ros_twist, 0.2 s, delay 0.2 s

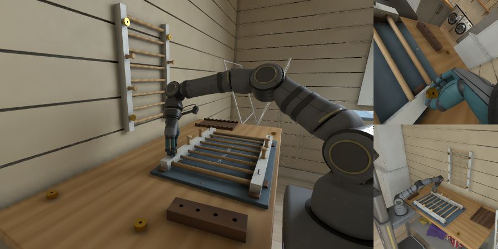R 537 -44 59, 3 -14 -99, -24 96 -14, 21, tips 11 21 104, 19 55 105, 5 54 105. Base. Camera 216 474 309, 45 -86 -24, -89 -46 0

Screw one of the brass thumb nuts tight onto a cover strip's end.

twist: {linear: {x: 0.008, y: -0.004, z: 0.007}, angular: {x: -0.01, y: 0.01, z: -2.16}}
gripper: {position: 0.004}
thumb: {thumb_x: 0.000, thumb_y: 0.000, thumb_z: 0.000}
index: {index_x: 0.001, index_y: -0.006, index_z: -0.003}
middle: {middle_x: -0.003, middle_y: -0.001, middle_z: -0.005}
cmd_vel: {linear: {x: 0.000, y: 0.000}, angular: {z: 0.00}}
